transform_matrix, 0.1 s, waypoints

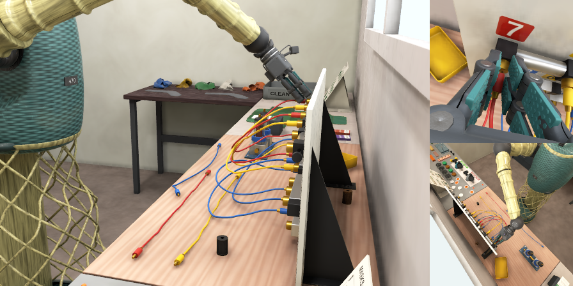R 860 298 299, 68 5 -73, 7 -100 1, 13. Camera 1089 -1113 527, -34 90 -27, 94 35 0
matrix: 0.729 0.074 0.681 0.860 0.058 -0.997 0.046 0.298 0.682 0.006 -0.731 0.299; gripper: 0.013

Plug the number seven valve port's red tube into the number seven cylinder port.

matrix: 0.702 0.085 0.707 0.880 0.055 -0.996 0.065 0.300 0.710 -0.007 -0.704 0.298; gripper: 0.000
